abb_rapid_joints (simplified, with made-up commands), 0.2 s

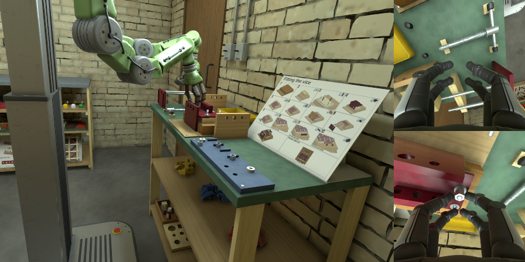R joints -37 2 43 71 130 120 68, 519 81 958, 34 5 -94, -26 97 -4, 19, tips 18 -17 146, 18 18 146, -18 8 146, -18 -10 146. L joints 14 8 63 40 57 -144 23, 560 316 997, 0 0 -100, -94 34 0, 24, tips 18 20 147, 18 -20 147, -18 -20 147, -18 20 146. Torso joints 776. Base. Camera 92 -975 1153, 37 88 -29, 93 -36 8
T_ROB_R: MoveAbsJ [-37.0,1.5,42.9,70.5,129.6,119.8,68.3], v10, fine, tool0;
T_ROB_R: g_MoveTo 18.8;
T_ROB_R: Set_thumb [18.3,-16.9,146.5];
T_ROB_R: Set_index [18.4,17.9,146.2];
T_ROB_R: Set_middle [-18.4,7.5,145.8];
T_ROB_R: Set_ring [-18.4,-10.4,146.4];
T_ROB_L: MoveAbsJ [13.9,7.9,63.2,39.9,57.3,-144.2,23.4], v10, fine, tool0;
T_ROB_L: g_MoveTo 23.5;
T_ROB_L: Set_thumb [18.5,20.0,146.7];
T_ROB_L: Set_index [18.4,-19.5,146.7];
T_ROB_L: Set_middle [-18.4,-19.8,146.6];
T_ROB_L: Set_ring [-18.4,19.6,146.4];
Set_torso [776.0];
Set_base [0.0,0.0,0.0];

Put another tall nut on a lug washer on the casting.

T_ROB_R: MoveAbsJ [-36.9,1.2,44.9,70.7,128.1,122.5,66.1], v80, fine, tool0;
T_ROB_R: g_MoveTo 26.7;
T_ROB_R: Set_thumb [18.3,-20.9,146.4];
T_ROB_R: Set_index [18.4,22.3,146.2];
T_ROB_R: Set_middle [-18.4,19.3,146.2];
T_ROB_R: Set_ring [-18.4,-19.9,146.4];
T_ROB_L: MoveAbsJ [13.9,7.8,63.2,39.9,57.3,-144.2,23.4], v10, fine, tool0;
T_ROB_L: g_MoveTo 23.9;
T_ROB_L: Set_index [18.4,-19.9,146.8];
T_ROB_L: Set_middle [-18.4,-19.6,146.8];
T_ROB_L: Set_ring [-18.4,19.6,146.8];
Set_base [-0.2,-0.2,0.0];
